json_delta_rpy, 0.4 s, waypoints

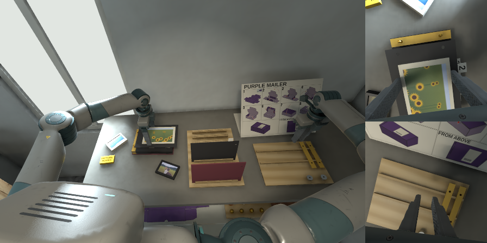R 522 -713 121, 5 3 -100, 5 -100 -2, 26. L 710 2 81, 0 0 -100, 99 -16 0, 114. Base. Camera 19 -142 907, 67 -3 -74, -12 -99 -6

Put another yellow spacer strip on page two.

{"right": {"position": {"x": -30.6, "y": -70.7, "z": -63.3}, "rotation": {"roll": -1.6, "pitch": 2.6, "yaw": -8.8}}, "left": {"position": {"x": -0.3, "y": -0.1, "z": 0.3}, "grip": 0.79}, "base": {"forward": -0.1, "left": -0.1, "turn_left": 0.0}}
